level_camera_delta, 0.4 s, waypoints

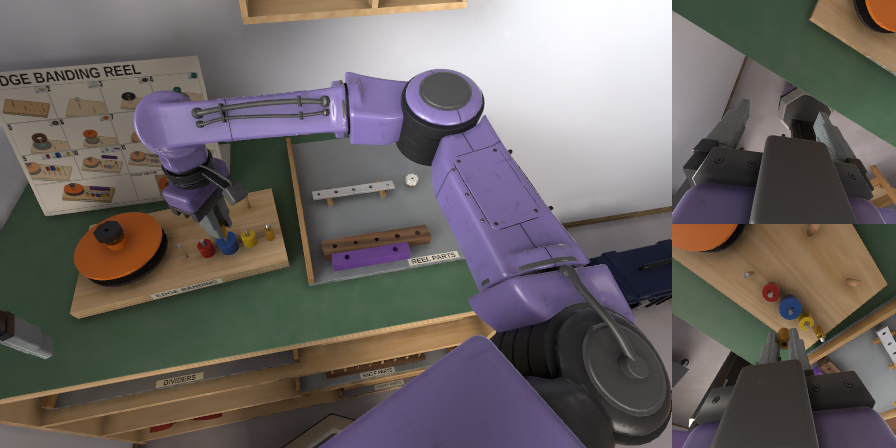R -210 455 349, 1 100 0, 38 0 93, 17. L -432 432 105, 0 100 0, 85 0 52, 94. Base. Head -31 52. Camera 1382, 0 79 61, 100 0 0

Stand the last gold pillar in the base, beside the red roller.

R410510496500468501483 L500500500500500500500 B500500500 E499500
